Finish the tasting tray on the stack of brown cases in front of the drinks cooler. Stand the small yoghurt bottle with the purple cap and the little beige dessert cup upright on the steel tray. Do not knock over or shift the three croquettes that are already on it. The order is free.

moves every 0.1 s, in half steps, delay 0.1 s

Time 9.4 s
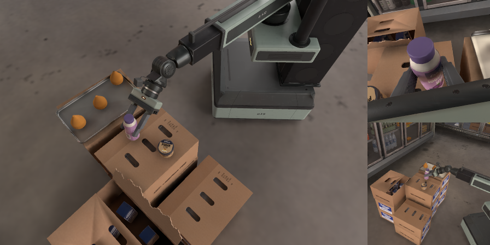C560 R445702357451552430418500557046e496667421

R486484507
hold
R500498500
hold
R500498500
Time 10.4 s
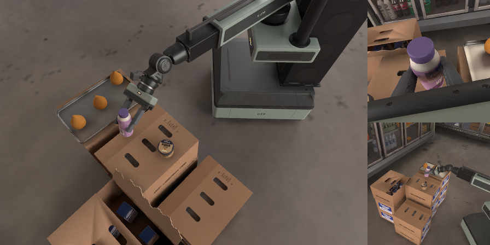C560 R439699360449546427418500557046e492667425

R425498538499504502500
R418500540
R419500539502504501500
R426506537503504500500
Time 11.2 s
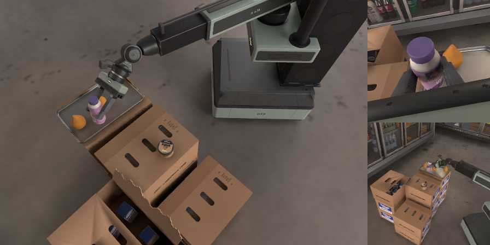C560 R410701373447549431421500561046e467667433

R487524500511502494500
R494518498507502495500
R498512496505500497500
hold
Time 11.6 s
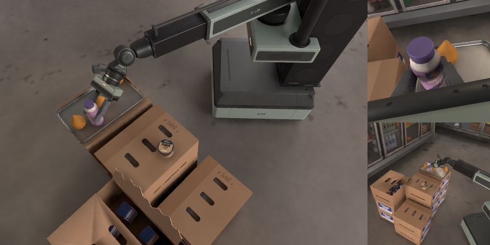C560 R407706373449557435422500562046e462667430

R500500500500500500500
R500500500
hold
R500502500500500500532
hold
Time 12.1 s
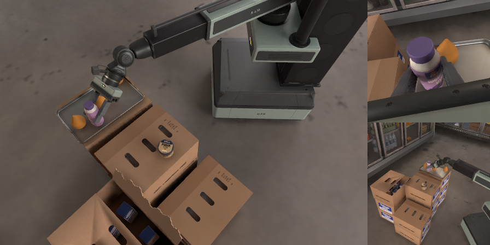C560 R406706373450558436421500562046e462667430

hold
R500500500
hold
hold
R500498500
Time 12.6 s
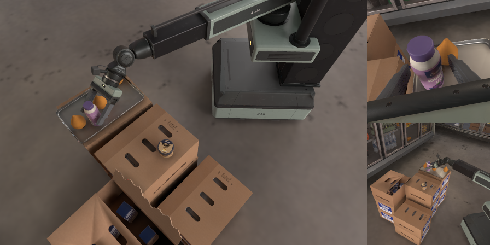C560 R407706373450558436421500562078e462667430

R503494505497500503500
R509488511495502503500
R519476521491502508500
R531466529487504512518
R543466529487504512500
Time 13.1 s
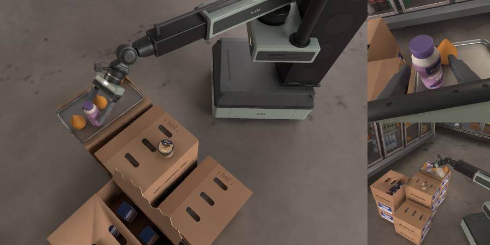C560 R409704375447554434422500562078e465667433

R556474521489502509500
R570490505495498503500
R583506487501494498500
R590514466504492495500
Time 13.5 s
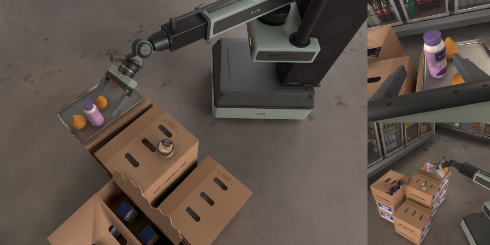C560 R420699380444546432423500564096e480667439

R594514455504490495500
R598510447503488497500
R597506446501486498500
R596502443500486500500
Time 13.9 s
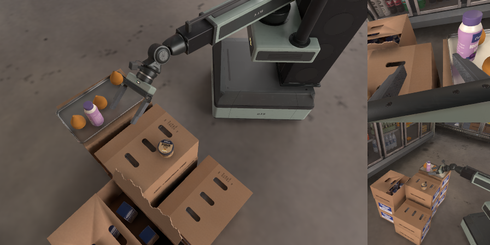C560 R440701371449550430419500558096e494667434

R594502443500486500500
R594500443500486500500
R589498445498488499500
R582500447498488499500
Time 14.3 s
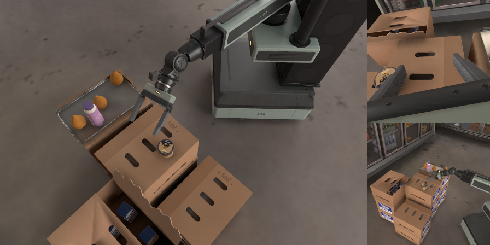C560 R461701359456550425414499550096e508667427

R570502455500490500500
R555506463501492498500
R545508470503494497500
R528508479503494497500
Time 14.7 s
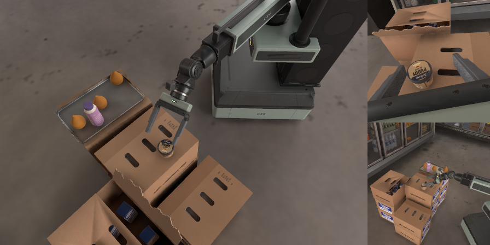C560 R476702350462551423410500544096e518667421

R518506489
R507504495
hold
hold
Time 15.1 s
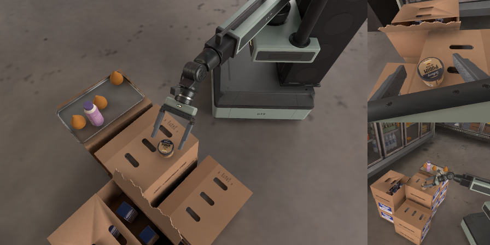C560 R481703346464552423409500542096e520668418

hold
R500504497504500498500
R497512495507500498500
R494524489511500496500
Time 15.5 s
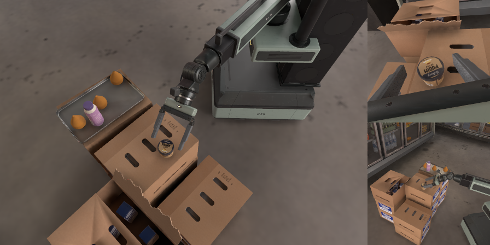C560 R481704346465554424409500542096e520668418

R493536484516500493500
R492538482518500492500
R493532484518500492480
R494524489514500493500
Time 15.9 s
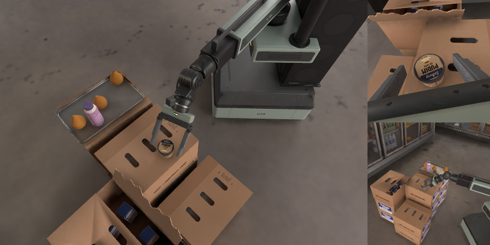C560 R479710343468564430409500542096e517668411

R495516493508500497500
hold
hold
hold
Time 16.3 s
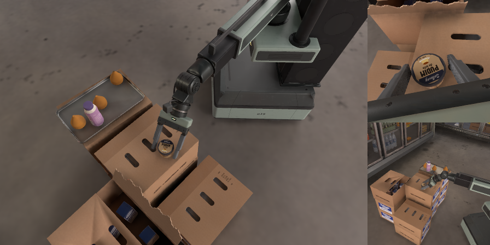C560 R478713341469568434409500542076e514667406

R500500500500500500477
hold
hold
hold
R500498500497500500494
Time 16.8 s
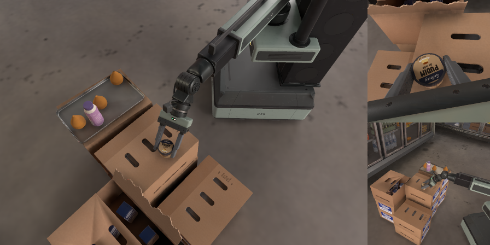C560 R478713342469568434409500542059e514667406

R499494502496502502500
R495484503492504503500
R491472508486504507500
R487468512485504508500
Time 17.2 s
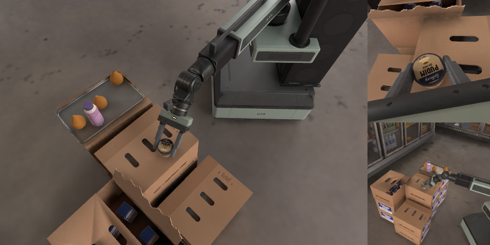C560 R478711342467565431410500544059e515668408

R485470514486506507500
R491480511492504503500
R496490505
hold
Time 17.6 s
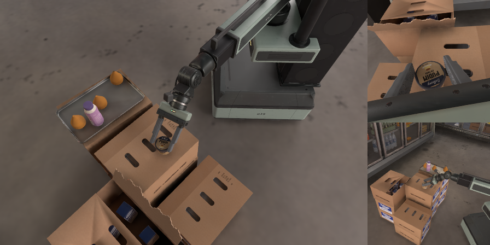C560 R475706344462557427411500546061e516668413

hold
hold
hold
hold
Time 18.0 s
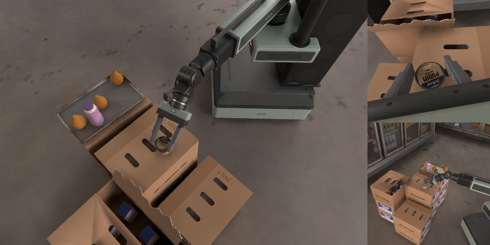C560 R475706344462558427411500546062e516667413

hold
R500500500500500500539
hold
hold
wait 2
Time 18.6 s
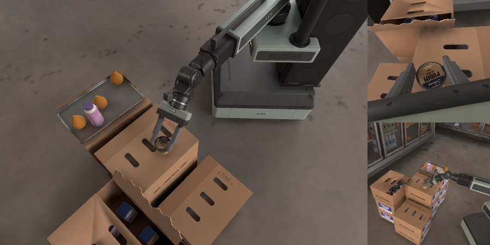C560 R475706344462558427411500546057e516667413

hold
hold
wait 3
R500504500
R500510500504500498500
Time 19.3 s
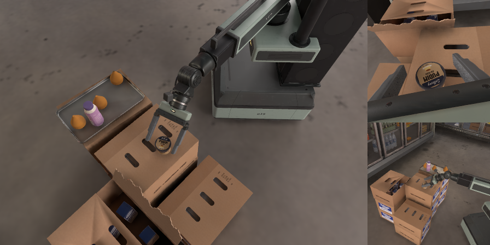C560 R475706344462558427411500546096e516667413

R502518501508498497500
R503522500511498494500
R503524500514498493500
R502524501514498493480
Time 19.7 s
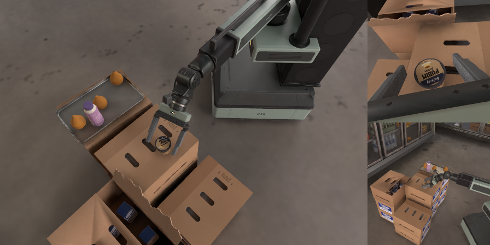C560 R475709344464562430411500545096e515668411

R502518501510498495500
R500512500505498497500
hold
hold
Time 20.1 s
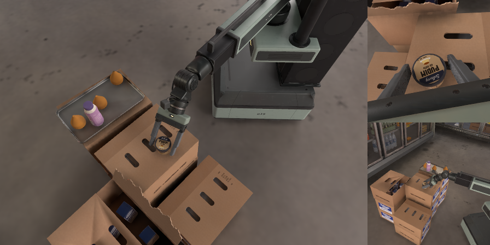C560 R476713344468568434410500544076e513668409

hold
R500500500500500500477
hold
hold
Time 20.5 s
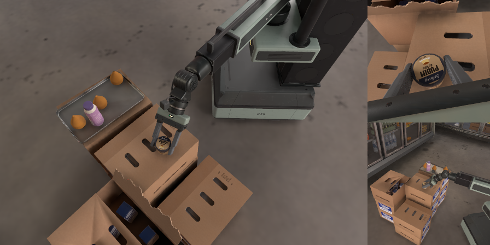C560 R475713344468568434410500544059e513668409

hold
R500498500499500502500
R499494502496502502500
R496484505492504503500
R491472508486504507500
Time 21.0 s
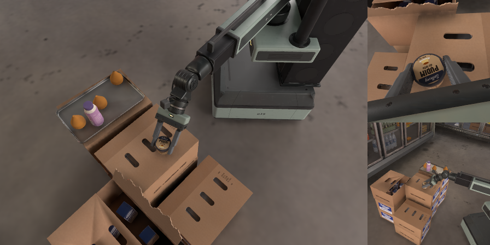C560 R475712345467567433410500545059e513668409

R487468512485504508500
R485472514486504507500
R489480509490504505500
R493490505
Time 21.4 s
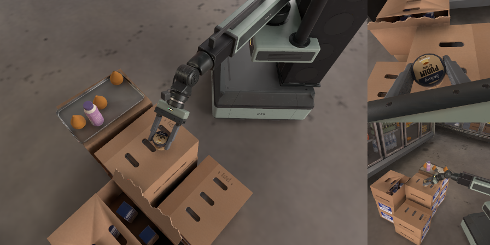C560 R473707347462558428412500547059e514668414

hold
hold
hold
R496494505497500503500
R490488512495502503500
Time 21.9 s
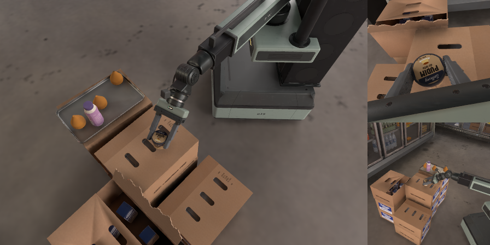C560 R472706347461557428412500548059e514668415

R478482526492504503500
R466478539490506505500
R448480558492510506500
R436488572495512503500
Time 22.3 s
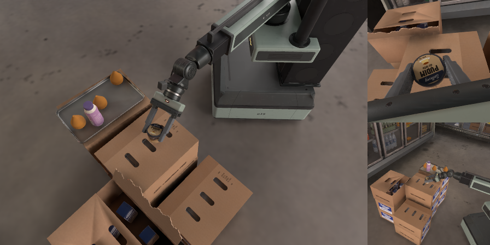C560 R466702354457552426414500551059e513668421

R431496580497512500500
R428500583500514500500
R427504585503514500500
R429506586503514500500
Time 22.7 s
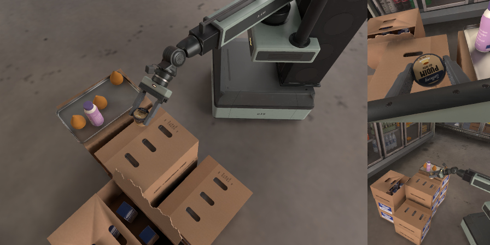C560 R451701371450550430419501558059e505668433

R431508583504514498500
R435510579504514498500
R441512568505512497500
R452516559507512495500
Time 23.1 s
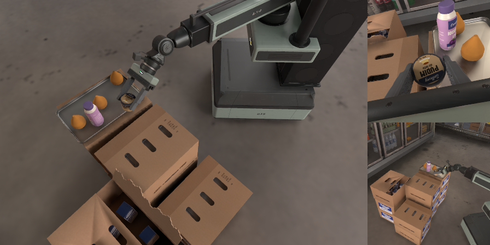C560 R437703388444553436425500566059e496668444

R465524547509510492500
R477530533512510489500
R487532521512508489500
R494528513511506491500
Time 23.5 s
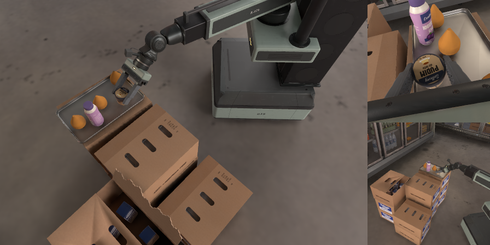C560 R430708397444561444429500571059e490668448

R499520507507502492500
R500512503504502495500
R500506503
hold
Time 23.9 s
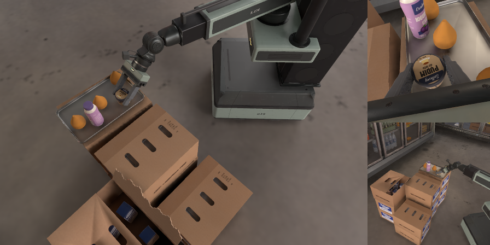C560 R429712399446566448431500572059e487668447

hold
hold
R500500500501500498525
hold
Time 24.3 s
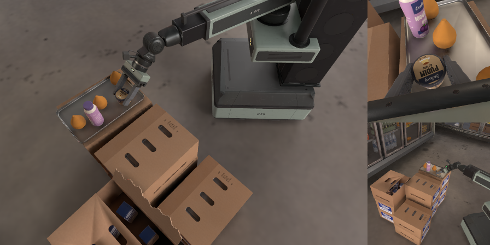C560 R429712399446566448431500572059e488668447

hold
hold
hold
hold
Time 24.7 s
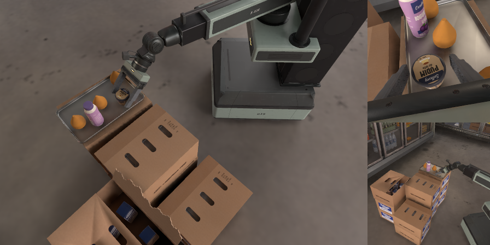C560 R429712399446566448431500572084e487668447

R502498501499498502500
R505496504497496503500
R511490509496492505500
R517486517495488506500
R523478525492482506500
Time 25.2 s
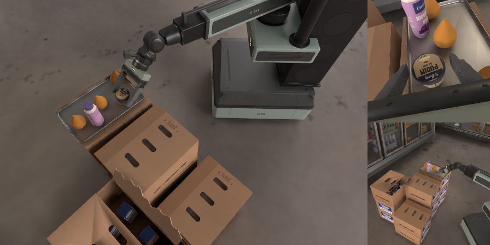C560 R430711400446564446429500570084e488668449

R529472533489478509500
R534468540487474510500
R536466544487472510500
R532466543485472508500
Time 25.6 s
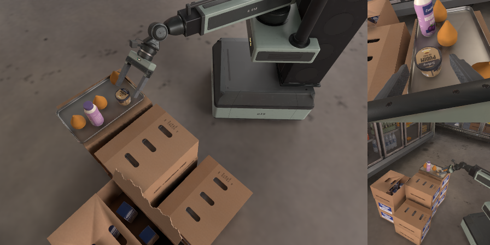C560 R437706407452557433419500558084e492668463

R528466538486476507500
R524470531488480505500
R519474524490484505500
R513482516492490503500
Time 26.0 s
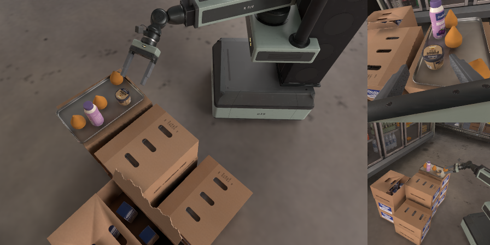C560 R443699415462546420410500543084e493668477

R508488509496494502500
R505492504497496500500
hold
hold
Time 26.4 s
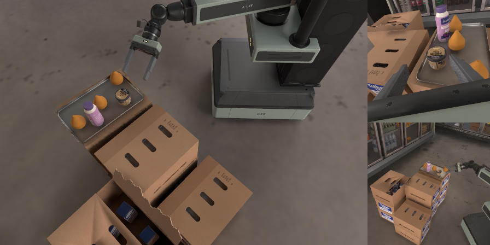C560 R445696417465542416408500538084e492668481

hold
hold
hold
hold
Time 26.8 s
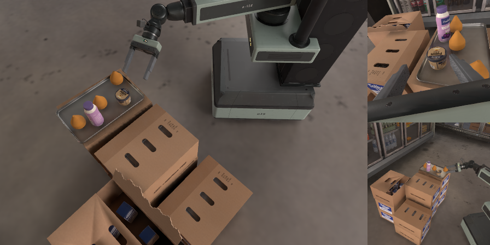C560 R445696417466542416407500538084e492668481

hold
hold
hold
hold
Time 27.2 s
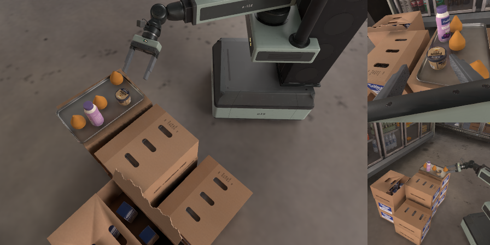C560 R445696417466542416407500538084e492668481

done
